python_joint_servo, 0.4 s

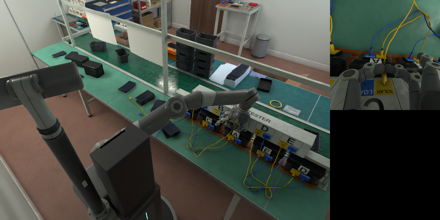R joints 101 70 -54 37 -87 -110 76, -236 -687 921, 15 -3 -99, 98 14 14, 0, tips 0 -13 158, 30 94 177, 0 8 161, -30 94 177. Torso joints 704. Base. Camera -519 213 1868, 51 -53 -68, -74 -67 -3
arm.servo_j([1.764, 1.230, -0.944, 0.652, -1.521, -1.914, 1.334])
arm.gripper.move(0.000)
arm.move_thumb(0.000, -0.013, 0.158)
arm.move_index(0.030, 0.094, 0.177)
arm.move_middle(0.000, 0.008, 0.161)
arm.move_ring(-0.030, 0.094, 0.177)
torso.move(0.704)
base.move(0.000, 0.000, 0.000)

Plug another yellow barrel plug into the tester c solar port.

arm.servo_j([1.785, 1.233, -0.928, 0.594, -1.514, -1.944, 1.380])
arm.move_thumb(0.000, -0.005, 0.154)
arm.move_middle(0.000, -0.005, 0.153)
arm.move_ring(-0.030, 0.095, 0.177)
